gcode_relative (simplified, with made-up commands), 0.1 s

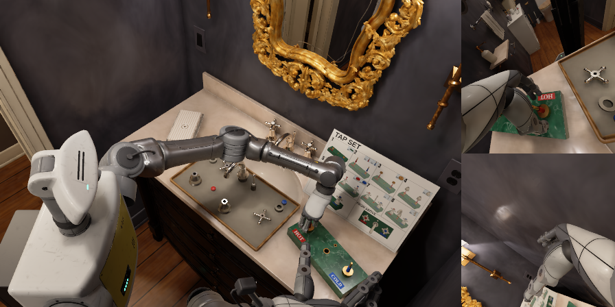R 581 -144 689, 50 86 -13, 86 -51 -2, 104, tips 9 -10 133, 25 112 135, 7 113 135, -11 113 131. L 678 310 112, 7 14 -99, 52 84 16, 57, tips 13 -14 134, 26 -88 135, 7 -87 135, -11 -43 71. Base. Camera 402 -435 1288, -1 67 -74, 100 0 -1

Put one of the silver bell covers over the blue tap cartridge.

T1 G91 G1 X0.7 Y-0.2 Z-0.3
T2 G91 G1 X-11.5 Y3.7 Z1.4 A1.7 B-0.6 C-3.5 S57.0
